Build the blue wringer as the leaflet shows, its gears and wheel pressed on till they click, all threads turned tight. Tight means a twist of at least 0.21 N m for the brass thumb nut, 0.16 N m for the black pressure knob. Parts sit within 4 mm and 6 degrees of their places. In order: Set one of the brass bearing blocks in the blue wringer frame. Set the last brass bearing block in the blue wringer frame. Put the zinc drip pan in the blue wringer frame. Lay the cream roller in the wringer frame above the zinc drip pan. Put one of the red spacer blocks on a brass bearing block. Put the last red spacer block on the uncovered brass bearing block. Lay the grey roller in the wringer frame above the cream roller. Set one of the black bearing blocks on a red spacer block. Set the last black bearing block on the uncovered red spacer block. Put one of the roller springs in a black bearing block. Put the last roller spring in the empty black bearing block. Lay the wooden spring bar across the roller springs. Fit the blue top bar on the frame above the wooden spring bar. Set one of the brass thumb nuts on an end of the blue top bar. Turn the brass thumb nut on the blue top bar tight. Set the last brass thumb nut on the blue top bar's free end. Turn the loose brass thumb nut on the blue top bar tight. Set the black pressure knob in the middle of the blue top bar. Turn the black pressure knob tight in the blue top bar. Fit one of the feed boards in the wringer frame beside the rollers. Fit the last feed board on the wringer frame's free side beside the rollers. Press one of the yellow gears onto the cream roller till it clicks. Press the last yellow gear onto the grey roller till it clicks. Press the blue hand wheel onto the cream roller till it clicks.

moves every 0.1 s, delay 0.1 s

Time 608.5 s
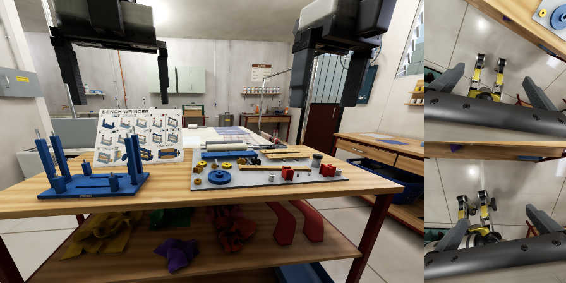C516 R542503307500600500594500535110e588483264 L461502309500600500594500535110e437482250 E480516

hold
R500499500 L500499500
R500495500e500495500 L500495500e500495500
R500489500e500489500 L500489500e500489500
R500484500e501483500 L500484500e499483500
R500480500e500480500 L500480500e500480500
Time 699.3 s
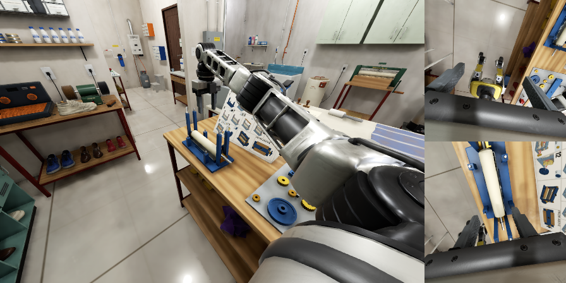C534 R491562398500600500580500560060e524526337 L435493293500600500577500564110e434473231 E460534

B452500499
B445500500
B440500499
B436500499
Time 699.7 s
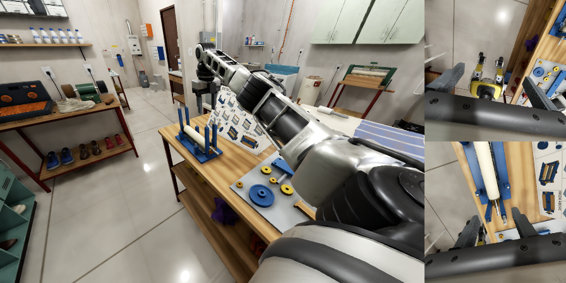C534 R491562398500600501580500560060e523526339 L436493293500600500577500564110e433473232 E460534

B432500499
B430500499
B429500499
B430500499
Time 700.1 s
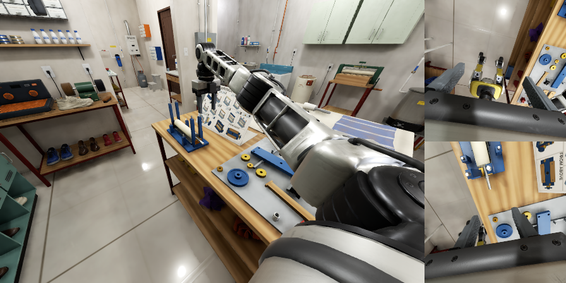C534 R491562398500600501580500560060e522527339 L436493293500600500577500564110e433473233 E460534

B431500499
B434500499
B438500499
B443500500
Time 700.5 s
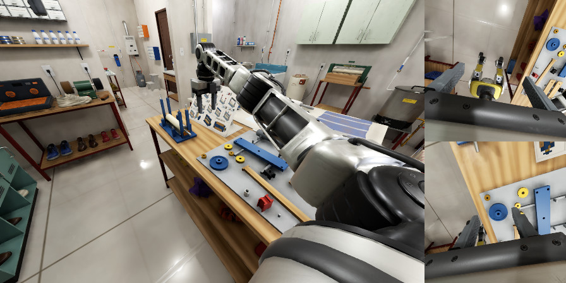C534 R491562398500600501580500560060e523527339 L436493293500600500577500564110e433473233 E460534

B450500500
B457500499
B465500499
B474500500
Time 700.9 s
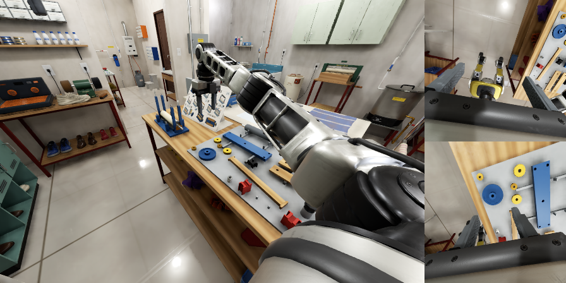C534 R491562398500600501580500560060e523527338 L435493293500600500577500564110e434473231 E460534

B483500500
B492500500
hold
hold
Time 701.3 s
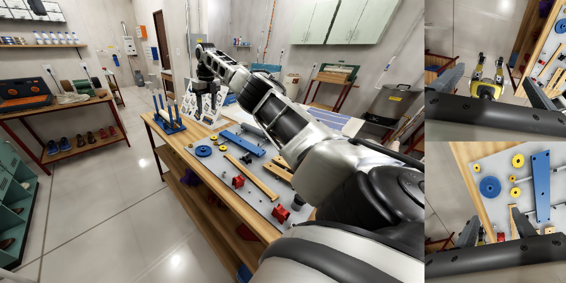C534 R491562398500600501580500560060e525527337 L435493293500600500577500564110e435473230 E460534

hold
hold
hold
hold
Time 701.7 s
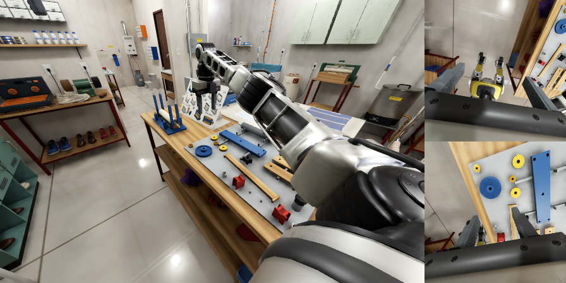C534 R491562398500600501580500560060e525527337 L435493293500600500577500564110e435473230 E460534

hold
R502503496500497499492
R505506491499494499500
R510511485498489498497
R513515480497485497500
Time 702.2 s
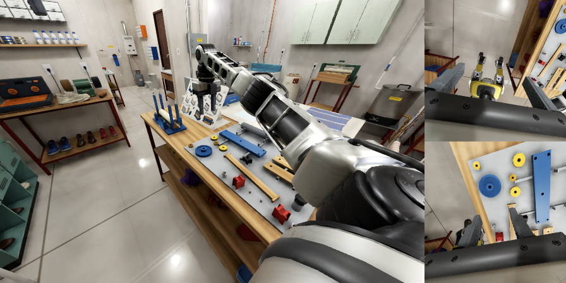C534 R492563396501600500577499563052e529529337 L436493293500600500577500564110e435473230 E460534

R514517476497483497500
R515517475497483497500e534511500
R515517475497482496500e534502498
R515518475497482496500e529502497
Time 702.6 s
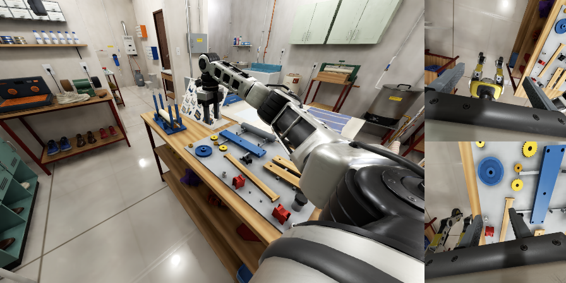C534 R498570386505600497561499580049e542536338 L435494293500600500577500564110e435473230 E460534

R515518475497482496500e526506496
R515518475497482496500
R515518476498482496500
R515517476498482496500
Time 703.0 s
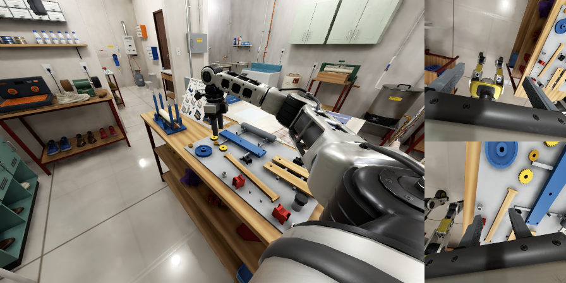C534 R504577376513599496537499593049e554538336 L435493293500600500577500564110e435473230 E460534

R515517476498482495500
R515518476499482495500
R515518476499482495500
R515517477499482496500
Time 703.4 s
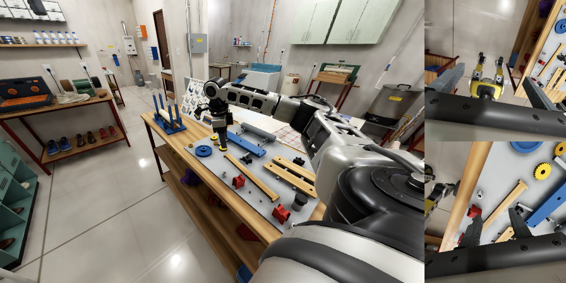C534 R511585365520598499511499599049e563541333 L435493293500600500577500564110e435473230 E460534

R515517477500482496500
R515518477500482495500
R515518477500483495500
R514517477501483496500
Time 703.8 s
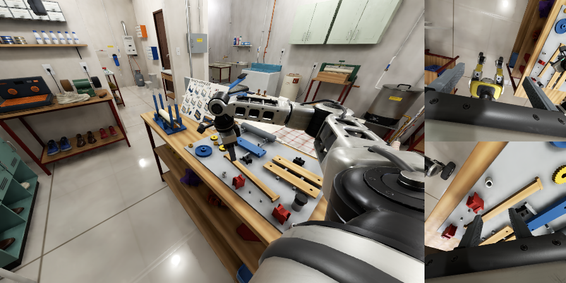C534 R517592355526596505484499599049e571542330 L436493293500600500577500564110e435473230 E460534

R514516478501483496500
R512515480501484496500
R509511485500488497500
R506508490500493498500
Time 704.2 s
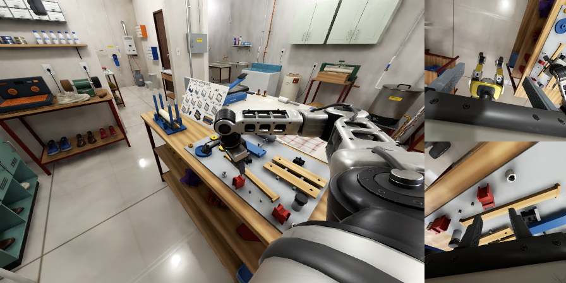C534 R523599346530595514460499592049e577542326 L435493293500600500577500564110e435473230 E460534

R503504496500497499500
R501501499
hold
hold
hold
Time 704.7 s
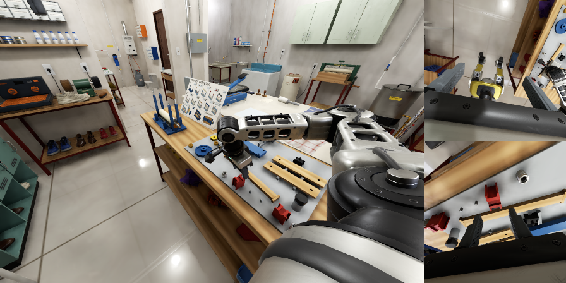C534 R524601343530594516454500589049e579542325 L436493293500600500577500564110e435473230 E460534

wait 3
R499507501
R499514501
R499517500
R499517500
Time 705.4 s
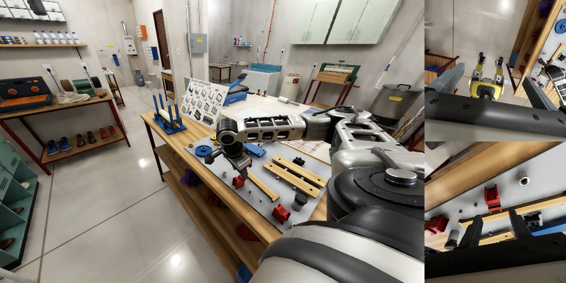C534 R524604344530594516454500589049e578543326 L435493293500600500577500564110e435473230 E460534

R500516500
R500513500
R500511500
R500509500
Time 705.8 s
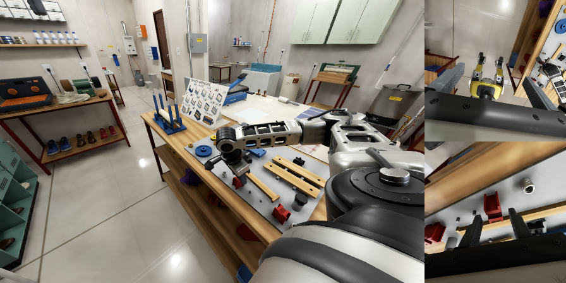C534 R524611344530594516454500589049e578545326 L435493293500600500577500564110e435473230 E460534

hold
hold
R500500500
hold
R500500500500500500497
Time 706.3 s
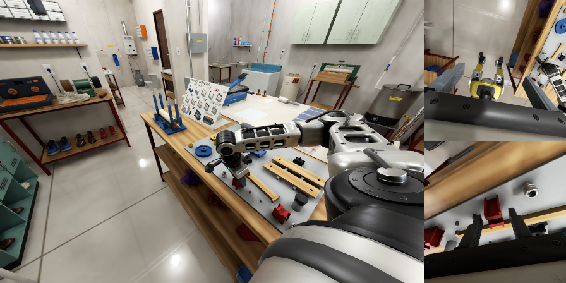C534 R524613344530594516454500589049e577546326 L435493293500600500577500564110e435473230 E460534

hold
R500500500500500500497
hold
R500500500500500500497
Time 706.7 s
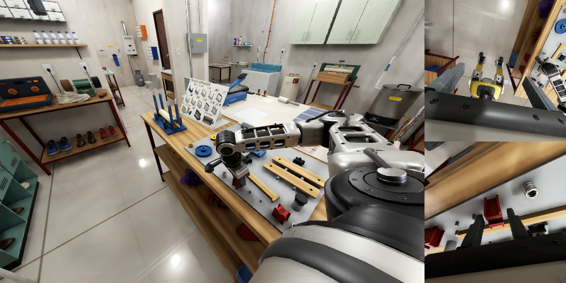C534 R524613344530594516454500589043e577546326 L435493293500600500577500564110e435473230 E460534

hold
R500500500500500500497
hold
R500500500500500500497
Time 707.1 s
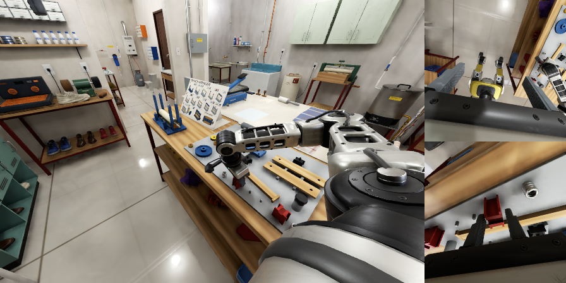C534 R524613344530594516454500589037e577546326 L435493293500600500577500564110e435473230 E460534

hold
R500500500500500500497
hold
R500500500500500500497
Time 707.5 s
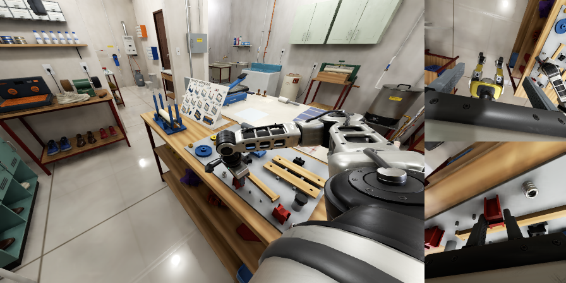C534 R524613344530594516454500589031e577546326 L435493293500600500577500564110e435473230 E460534

hold
R500500500500500500497
hold
R500500500500500500497
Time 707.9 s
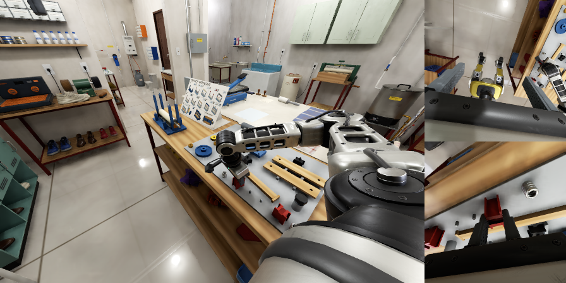C534 R524613344530594516454500589027e577546326 L435493293500600500577500564110e435473230 E460534

hold
R500499500
R500492500
R500482500
R500470500
R499459501e503487500
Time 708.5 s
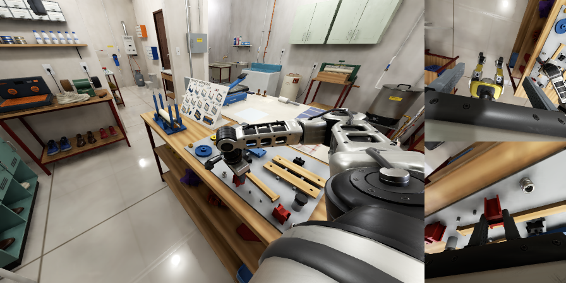C534 R524608344530594516454500589027e578545326 L435493293500600500577500564110e435473230 E460534

R496453506500499500500e500486502
R491452513500498500500
R484458524500497500500
R477465533500497500500
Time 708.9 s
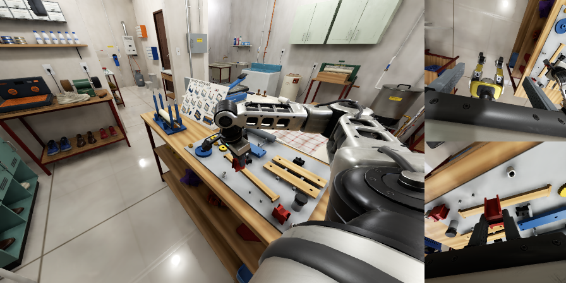C534 R521589348530594517452500588027e577540327 L436493293500600500577500564110e435473230 E460534

R474469538500496499500e468491517
R473470539500496500500e467483515 Le500501499
R474469539500496500500e467476512
R474469539501496500500e468472509
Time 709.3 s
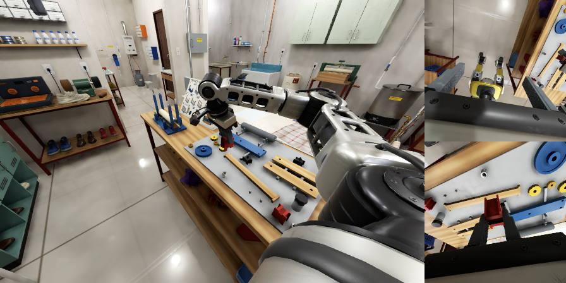C534 R511575363529594517447501585027e565536333 L435493293500600500577500564110e435473230 E460534

R474470539501495500500e464467507
R474470539501495500500e461471505
R475471538501496500500e461478502
R477474535501496500500
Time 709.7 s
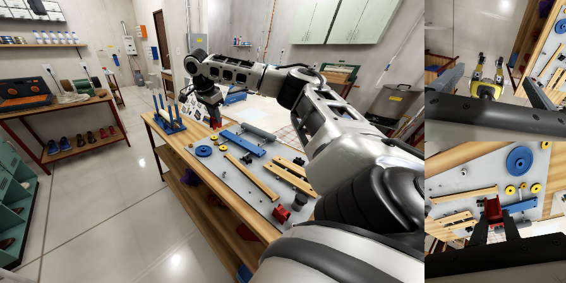C534 R500562380528594519442501581027e550523336 L436493293500600500577500564110e435473230 E460534

R483480527501497500500
R488487518
R494494509501499500500
hold
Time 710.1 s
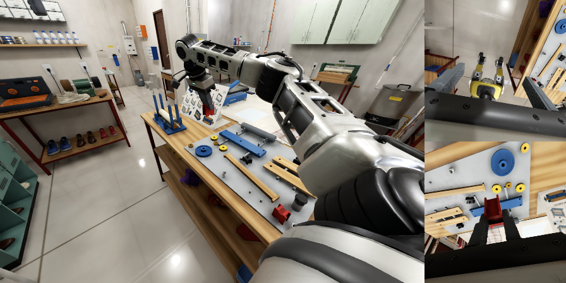C534 R493554390527594520439501580027e535518336 L436493293500600500577500564110e435473230 E460534

hold
hold
hold
B501500500
B506500500
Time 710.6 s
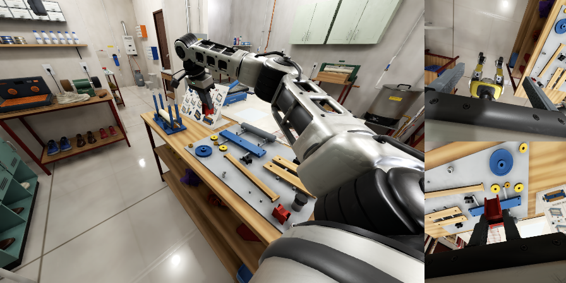C534 R493554390527594521439500579027e534518336 L436493293500600500577500564110e435473230 E460534

B515500500
B526500500
B537500501
B547500501
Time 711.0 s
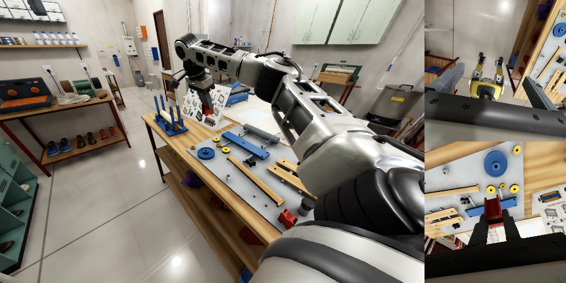C534 R493554390527594521439500579027e535518335 L436493293500600500577500564110e436473229 E460534

B555500501
B560500501
B564500501
B567500501
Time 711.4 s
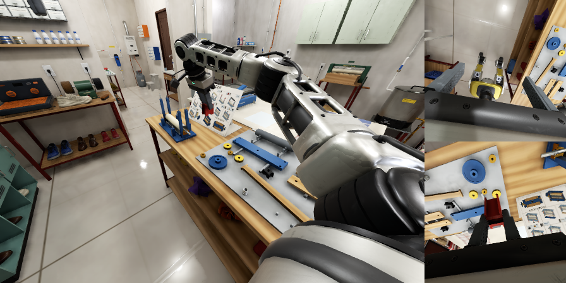C534 R493554390527594521439500579027e537518333 L435493293500600500577500564110e437473227 E460534

B569500501
B568500501
B564500501
B559500500
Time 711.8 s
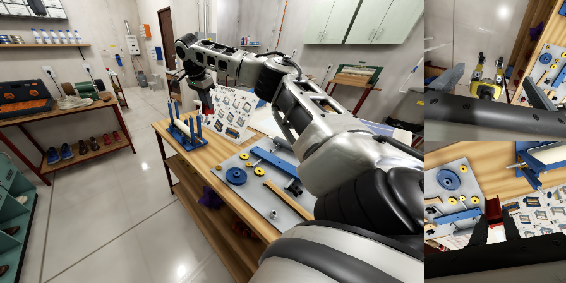C534 R493554390527594521439500579027e537518333 L435493293500600500577500564110e438473227 E460534

B553500500
B545500501
B536500501
R501499499 B525500500
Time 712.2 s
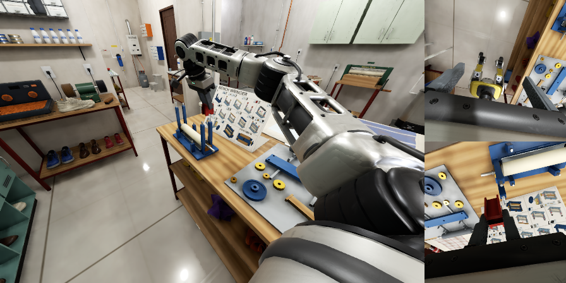C534 R493554390527594521439500579027e536518334 L435493293500600500577500564110e437473228 E460534

B514500500
hold
hold
hold
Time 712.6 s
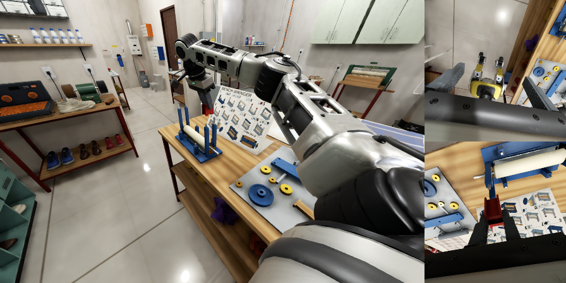C534 R493554390527594521439500579027e534518336 L436493293500600500577500564110e435473230 E460534

hold
hold
hold
hold
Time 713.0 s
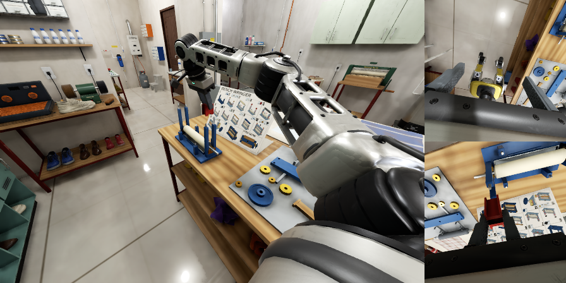C534 R493554390527594521439500579027e534518336 L436493293500600500577500564110e435473230 E460534

R504506501500501500500
R507512502
R506515502500501500500
R503513501
R500513500
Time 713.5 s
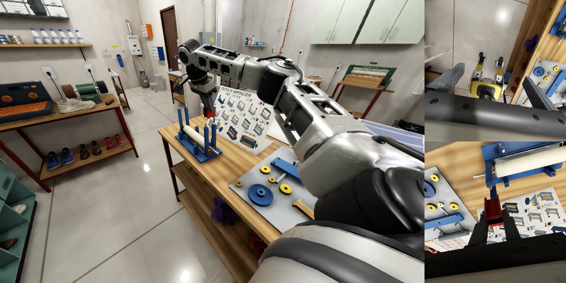C534 R495558390528594521440500580027e536520337 L435493293500600500577500564110e435473230 E460534

R500514500
R500514500
R500513500
R500513500
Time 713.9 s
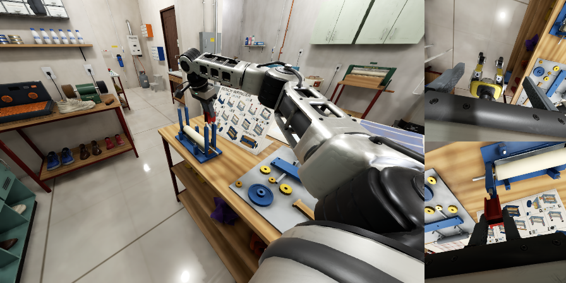C534 R495564391528594521440500580027e538523337 L435493293500600500577500564110e435473230 E460534

R500513500
R500513500
R500513500
R500515500
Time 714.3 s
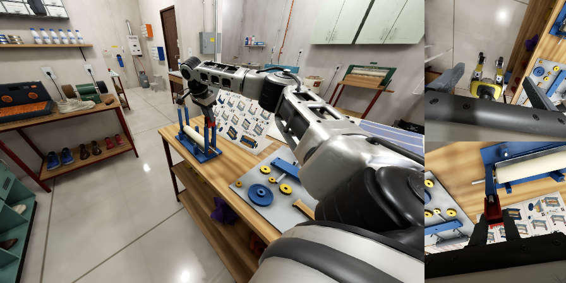C534 R495570391528594521440500580027e538526337 L435493293500600500577500564110e435473230 E460534

R500517500
R500518500
R500517500
R500514500501500499500
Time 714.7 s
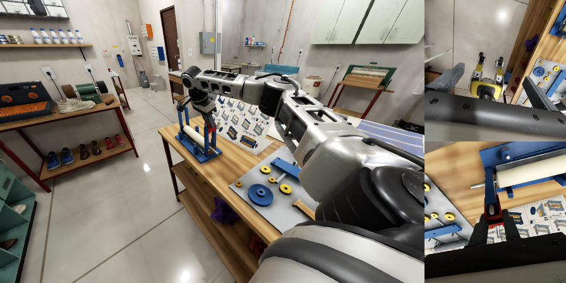C534 R495577391528594521440500580027e539529338 L436493293500600500577500564110e435473230 E460534

R500509500502500498500
R500504500504500495500
R501501501506500492500e492496500
R501500501508500490508
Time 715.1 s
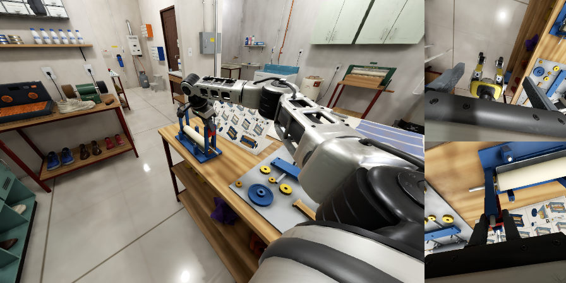C534 R495581391531592523440500580027e538530338 L435493293500600500577500564110e435473230 E460534

R501500501509500488500
R501499501509500488500
R501499501509500488500
R501499501509500488500
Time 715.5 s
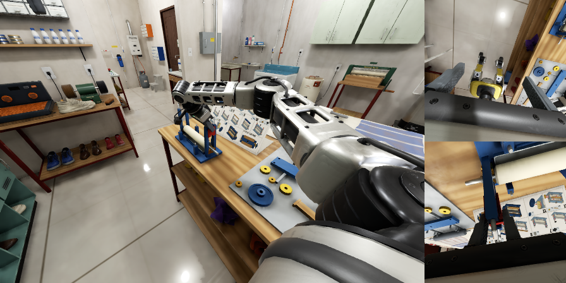C534 R495581391545583534440500580027e534529338 L435493293500600500577500564110e435473230 E460534

R501499501509500488500
R501500501509500488500
R501500501509500488500
R501500501508500489500
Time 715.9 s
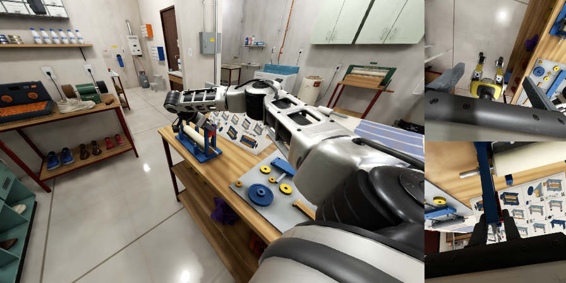C534 R495580391558569544440500580027e528530337 L436493293500600500577500564110e435473230 E460534

R501500501507500491500
R501501501505500494500
R501503501
R500508501499500501500
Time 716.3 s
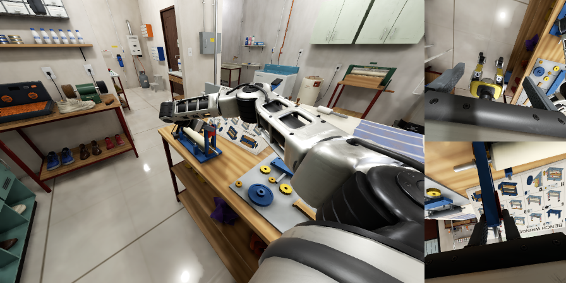C534 R496580391566556550440500580027e524532337 L436493293500600500577500564110e435473230 E460534

R500513500498500502500
R500518500
R500521500
R500522500
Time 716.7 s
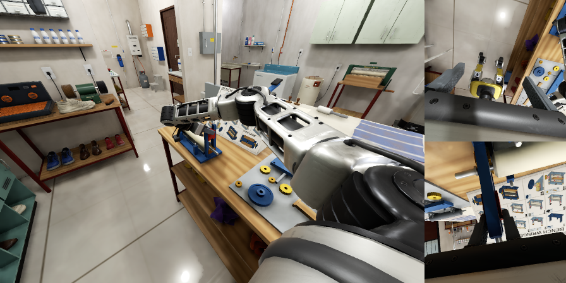C534 R496585391566557549440500580027e524534337 L436493293500600500577500564110e435473230 E460534

R500522500e494509499
R500519500
R500515500
R500512500
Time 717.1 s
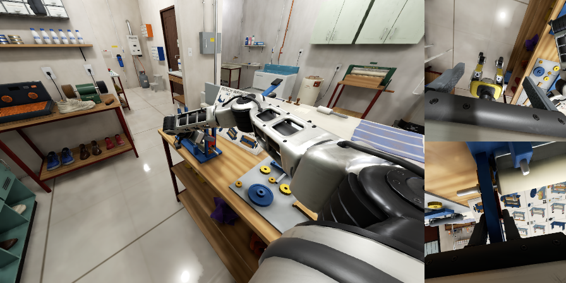C534 R496595391566557549440500580027e522538336 L436493293500600500577500564110e435473230 E460534

R500508500
R500504500
hold
hold
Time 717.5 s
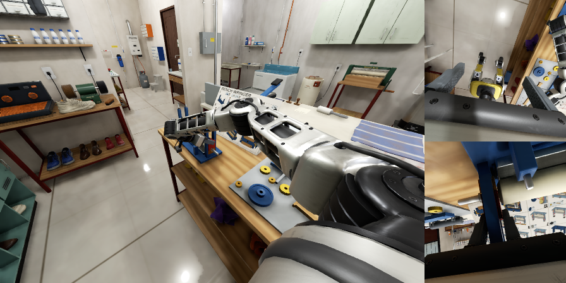C534 R496598391566557549440500580027e521541336 L435493293500600500577500564110e435473230 E460534

hold
R500500500
hold
hold
R500500499
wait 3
R500500500500500500510
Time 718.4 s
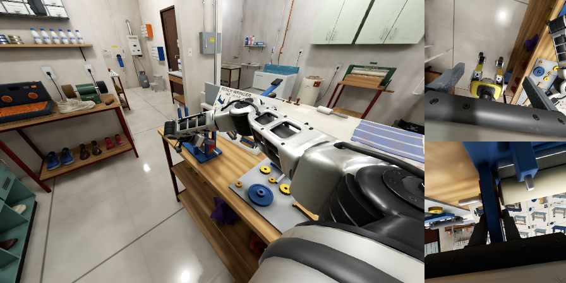C534 R496598391565557549440500580027e521541336 L435493293500600500577500564110e435473230 E460534

R500500500500500500507
hold
hold
R498498498
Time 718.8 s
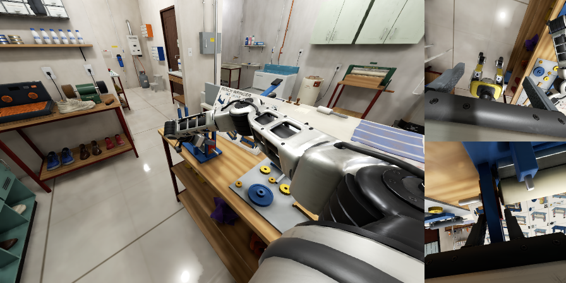C534 R496598391565557549440500580034e521541336 L436493293500600500577500564110e435473230 E460534

R493493495
R487487491
R483482488
R485474488
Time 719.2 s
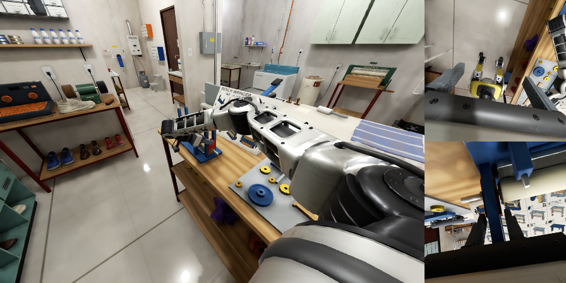C534 R493596389565557549440500580034e520539336 L435493293500600500577500564110e435473230 E460534

R488465491
R492457494500500501500e500471499
R494452496e499463497
R496451496e497464496
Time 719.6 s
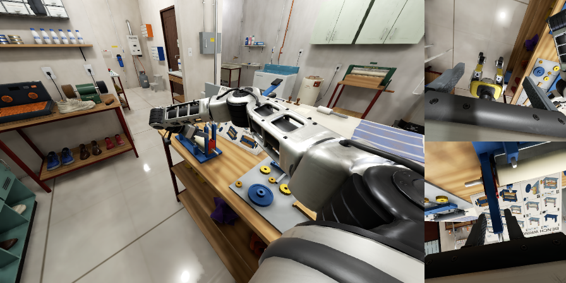C534 R488582385565558550440500580034e518532335 L435493293500600500577500564110e435473230 E460534

R496455497e497468494
R497463498e496474494
R498474498e497480494
R499485499
